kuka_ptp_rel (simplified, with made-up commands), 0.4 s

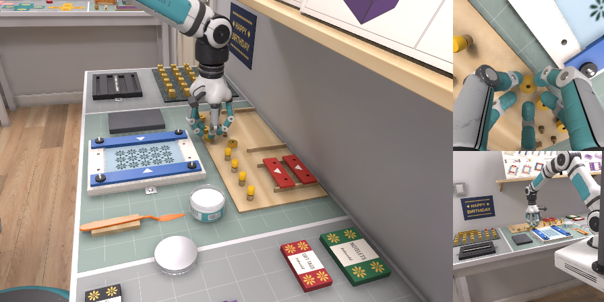R joints 4 31 87 0 61 -74, 651 -40 35, 0 0 -100, 35 94 0, 33, tips 0 -25 147, 23 -7 146, 15 20 146, -14 19 146, -23 -8 146. Torso joints 505. Base. Camera 230 -668 462, 51 66 -55, 81 -58 6

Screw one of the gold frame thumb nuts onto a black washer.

PTP_REL {A1 0.00, A2 0.46, A3 0.26, A4 0.01, A5 -0.72, A6 -0.01}
GRIP(34.4)
